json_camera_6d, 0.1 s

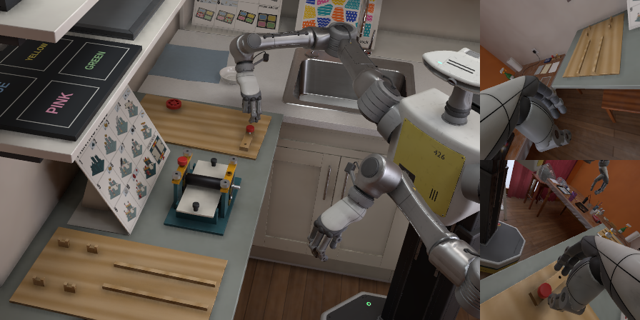R 40 -159 2099, -5 80 60, 24 59 -77, 42, tips 14 22 134, 26 80 135, 7 80 136, -11 44 71. L 211 214 1489, -6 79 60, 84 -28 46, 30, tips 15 -28 134, 25 -74 135, 7 -73 135, -11 -74 131. Base. Camera 1235, 6 -80 -60
{"right": {"position": [0.040, -0.159, 2.099], "rotation": [0.968, -0.106, 0.226, 0.244, 0.594, -0.767], "gripper": 0.042, "thumb": [0.014, 0.022, 0.134], "index": [0.026, 0.080, 0.135], "middle": [0.007, 0.080, 0.136], "ring": [-0.011, 0.044, 0.071]}, "left": {"position": [0.211, 0.214, 1.489], "rotation": [-0.536, -0.537, 0.652, 0.842, -0.283, 0.459], "gripper": 0.030, "thumb": [0.015, -0.028, 0.134], "index": [0.025, -0.074, 0.135], "middle": [0.007, -0.073, 0.135], "ring": [-0.011, -0.074, 0.131]}, "base": [0.000, 0.000, 0.000]}

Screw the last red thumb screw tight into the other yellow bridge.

{"right": {"position": [0.039, -0.146, 2.110], "rotation": [0.968, -0.107, 0.226, 0.244, 0.594, -0.767], "gripper": 0.042, "thumb": [0.013, 0.022, 0.134], "index": [0.026, 0.080, 0.135], "middle": [0.007, 0.080, 0.136], "ring": [-0.011, 0.044, 0.071]}, "left": {"position": [0.211, 0.214, 1.490], "rotation": [-0.536, -0.537, 0.651, 0.842, -0.283, 0.459], "gripper": 0.029, "thumb": [0.015, -0.028, 0.134], "index": [0.025, -0.074, 0.135], "middle": [0.007, -0.073, 0.135], "ring": [-0.011, -0.074, 0.131]}, "base": [0.000, 0.000, 0.000]}
